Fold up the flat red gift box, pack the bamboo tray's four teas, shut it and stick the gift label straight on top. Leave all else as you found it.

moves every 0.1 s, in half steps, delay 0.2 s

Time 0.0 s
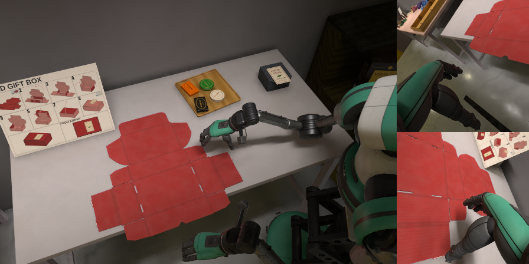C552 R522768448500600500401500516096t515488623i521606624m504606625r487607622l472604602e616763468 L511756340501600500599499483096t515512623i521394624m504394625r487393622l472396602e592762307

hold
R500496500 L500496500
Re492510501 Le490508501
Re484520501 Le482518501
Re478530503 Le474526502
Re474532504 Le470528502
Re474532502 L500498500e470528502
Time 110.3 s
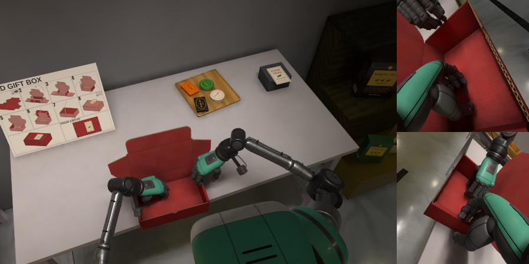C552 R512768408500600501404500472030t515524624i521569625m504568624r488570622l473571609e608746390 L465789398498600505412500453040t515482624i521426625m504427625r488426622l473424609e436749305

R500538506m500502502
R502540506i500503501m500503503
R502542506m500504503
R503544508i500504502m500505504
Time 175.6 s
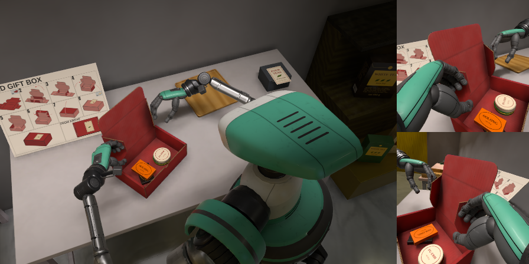C552 R468747465464576445409458502031t515524625i521571626m504568625r487570622l473572610e582745464 L436747420541576551531540414030t515476625i521429625m504432625r487430622l473428609e457733299

R542500523486524499500t500498500i500502500m500503500r500502500l500502500 L491500452503478486500t500502500i500498500m500497500r500497500l500497500e516472441
R536500536486510503500t500493500i500509500m500508500r500508500l500508500 L479500455507490488500t500508500i500490500m500492500r500492500l500492500
R531500550486494507500t500487500i500517499m500513500r500513500l500510500 L465502454509504489500t500513500i500483500m500487500r500488500l500488500
R530500556487486509500i500516499l500511500 L457502455511514491500i500484500r500489500l500492500
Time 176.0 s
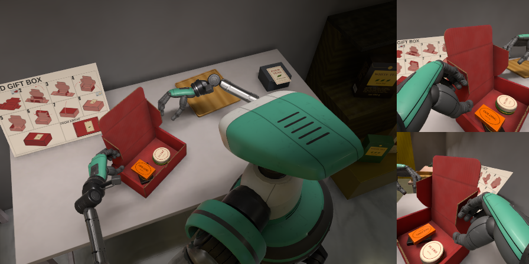C552 R476746471456570444411459519036t515522625i521572626m504573625r487573622l473575610e593746463 L434747411541570559546540421036t515479625i521428625m504427625r487427622l473425609e460729288

R527498552489484509500i500507500 L459498457511516491500i500494500l500496500
R518498533492488505500i500500501 L476496471510512493500i500501500l500497500
L491498487
Ri500498500 L500500498
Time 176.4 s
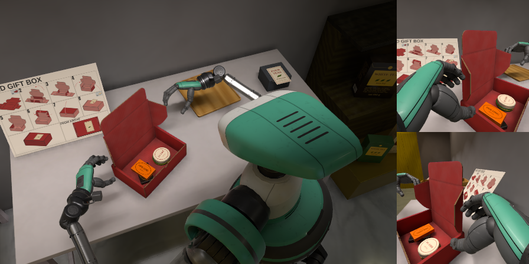C552 R481746480458563435412455514058t515511625i521585626m504583626r487583622l473586610e590746464 L426747403550563560542543420058t515489625i521415625m504417625r487416622l473416609e462734289

hold
R496498502 L498498504
R473490510496498502500 L481490523502504498500
R447480517494494502500 L465482544504508496500
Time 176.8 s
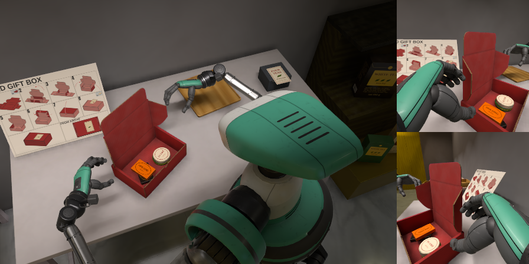C552 R481746480459563434411456513058t515511625i521583626m504583626r487583622l473586610e589746464 L426747403550562560541544420058t515489625i521416625m504417625r487416622l473414609e462734289

R425474525492490505500 L452474563506510494500
R419472525490488505500 L448472569508512493500
R429476515492490505500 L460476563508510493500
R446480499494494502500 L481482551506506496500
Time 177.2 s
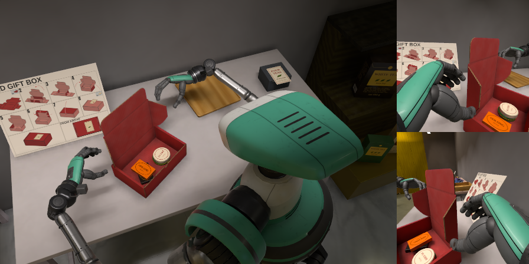C552 R468741484462558428412454510058t515511625i521583626m504583626r487583622l473586610e571741466 L418742414557558558537545419058t515489625i521416625m504417625r487416622l473414609e456736307

R462488476 L511488543
R473494456500500502500 L533492540e501500510
R485498447 L544498531502500502500e506506494
R495498446502500504500 L547498521502500504500
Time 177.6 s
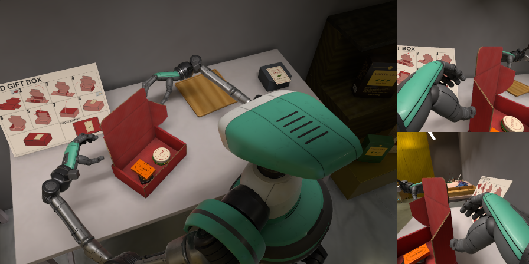C552 R459738480463556425412453508058t515511625i521583626m504583626r487583622l473586610e562739466 L418740424560555558536546419058t515489625i521416625m504417625r487416622l473414609e454736317

R503500446507500508500 L551500515505500508500
R503500448507500510500 L549500513507500510500
R504500466t501500500 L533500508
hold
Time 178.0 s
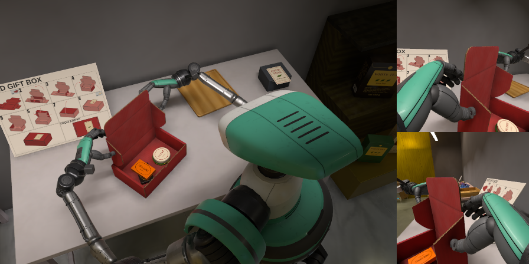C552 R458738470461557428414449506058t514510625i521583626m504583626r487583622l473586610e567744462 L428740427557556559533550420059t514490625i521416625m504417625r487416622l473414609e456738314

Rt503501500 L502498502
Lt502499500
R502500496502500504500 L504500500502500502500
R517504483511500513500e528516494 L521504487509500513500t503498500
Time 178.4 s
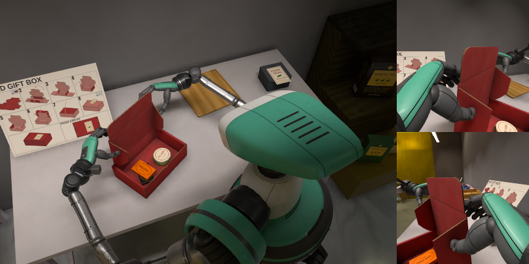C552 R458738468460556428415448506059t514509624i521583626m504583626r487583622l473586610e567745462 L429740428557556560533551420059t514491625i521416625m504417625r487416622l473414609e456739313

R534508472518502523500t503502500 L537510476516500525500
R544514465524502529500 L546514467518498533500
R544518463526502528500 L546518469520498533500t502498500
R540524465526500526500 L544524471518498533500
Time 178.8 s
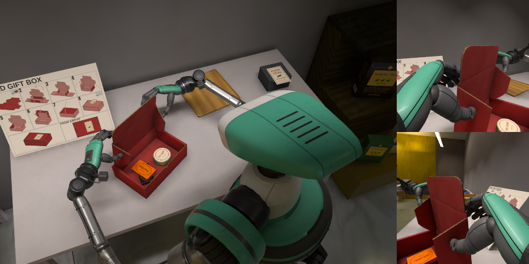C552 R463740464452558435423437500057t515511624i521583626m504583626r487583622l473586610e575750459 L435741424548559565525562426058t515489624i521416625m504417625r487416622l473414609e461743307

R538530467526500526500 L542532473516498533500
R534536472526502526500t502499500 L540536475516498535500
R534540472528504528500t501499500 L537540478518498535500t501501500i500501500e552530473
R533542476528504528500t500498500 L533542478518496535500e555530478
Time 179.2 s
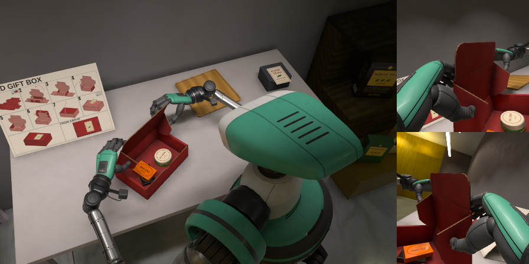C552 R471746458440560447436424488057t516512624i521584626m504583626r487583622l473586610e585757451 L443747418533560573509575434057t516488624i521416625m504417625r487416622l473414609e470749298

R529544478526504526500 L529544478516496535500t500502500
R527548482526504526500 L525548480516496533500
R523548486526504524500 L519548483516496531500t499502500
R514532493517502517500t499499500i500498500 L511532489511496521500
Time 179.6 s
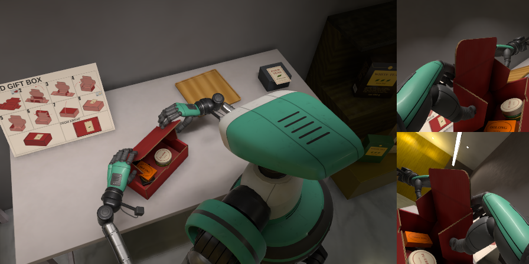C552 R476754455427556460451417474058t516511624i521584625m504583626r487583622l473586610e592763440 L448755414517556581492583444057t517489624i521416625m504417625r487416622l473414609e482755294

R504514498 L504514496t499501500
Rt499499500 Lt499501500
Lt499500500
Ri499497500
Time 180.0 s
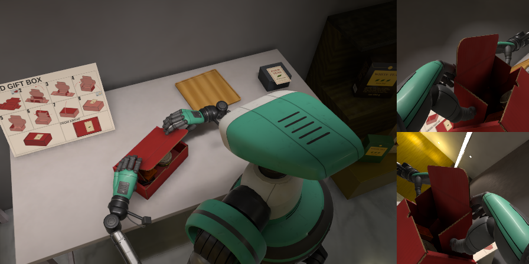C552 R478758454423553465457415469059t516510624i521584625m504583626r487583622l473586610e593764436 L450759413510553584485584448058t516490624i521417625m504417625r487416622l473414609e488758295

R500500500 Lt499500500
Lt499500500
L500500502
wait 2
R499484514492498493500 L494500504495500488500t499505500i500494500m500494500r500494500l500497500
R500468528485498485500i501497500 L490500505490500477500t499513500i500489500m500489500r500489500l500493498
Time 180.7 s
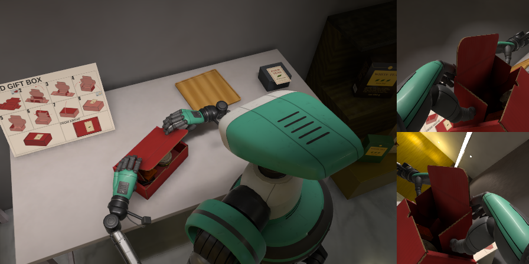C552 R478758454423553465457416469059t515510624i520584625m504583626r487583622l473586610e593764436 L449759413510553584485584448059t515490624i521417625m504417625r487416622l473414609e488758295

R500458538481498481500 L488502505490500469500t499520499i500484500m500485500r500486500l500489496
R500458538483498481500i500497500m500497500r500497500l500499500 L490504505490498469500t501522496i500485499m500483500r500485500l500488495
R496454530491502479500t500508500i500496500r500496500l500495500e501472552 L490500503488498469500t501519494i500488498l500490496
R489454521501508478500t501524497i499488499m500493499e507468552 L492502503488498471500t502514494i500490496r500493499l499494497
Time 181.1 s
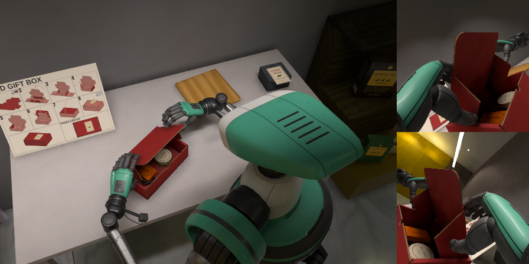C552 R478751460430557457447418477058t515509624i521581625m504583626r487583622l473585610e592761444 L448759414520556580501582443093t513507624i521399625m504400626r487400622l473402606e484756294

R485454511507512478500t500504500i500499500m500497500l500499499e509466550 L490504501488498471500t502511496l499497498
R484456507511514479500m500499500l499500499 L490506503490498469500t504506498i500498499
R484458505515514481500 L490504503490500469500t504500501i500499500
R482460503515514481500l500499500 L490502503490500471500t500494504i501500500e476482498
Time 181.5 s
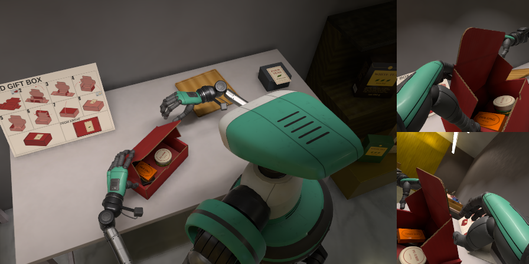C552 R476743463437569464433429480043t515519624i521576625m504578625r487580622l473582609e593754455 L446760414531557576518574436096t516519619i521392623m504394626r487394621l473399604e479753293

R482458503515514481500t500499500 L490500503488498471500t499493504i500501501
R482458503513516481500 L488500503488498471500t498495502
R484460505513516481500 L490502503488498471500i500502501
R482460503513514481500 L490502503490498471500
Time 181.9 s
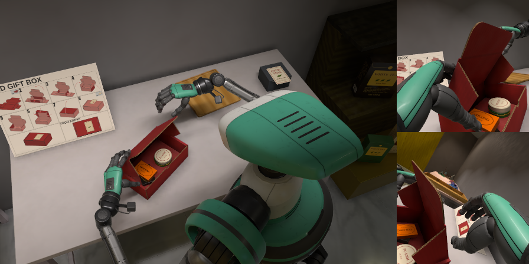C552 R473735465445580478422441481048t515515624i521578625m504578625r487580622l473581609e592746464 L444760414543555571533563430096t516513623i521394624m504394626r487394621l473399604e474749293

R482462499513516481500 L490502503490498469500
R477464491511518481500 L490502503490498469500
R475472480509520481500 L494504506500492472500
R472478466505522484500 L499508508510484473500
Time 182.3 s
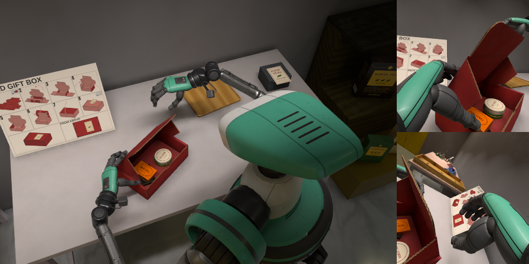C552 R469728465455589491412454486048t515515624i521578625m504578625r487579622l473581609e585738470 L443760415554550568547549426096t515512623i521394624m504394626r487394621l473399604e471747294

R469484454501524488500 L503512510518480473500
R466488444499526490500 L503512510518480473500
R466490440499528492500 L503514510516480473500
R466492442499528492500 L501514512514478473500
